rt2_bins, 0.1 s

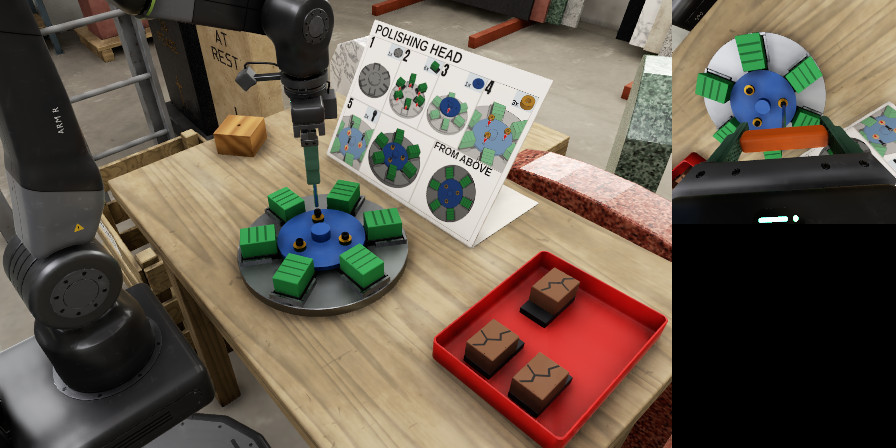R 461 -22 170, -1 2 -100, 54 84 1, 95. Base. Camera 67 -642 631, 44 63 -64, 79 -61 -6

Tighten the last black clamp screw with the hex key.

0 128 128 128 128 128 171 57 128 128 128
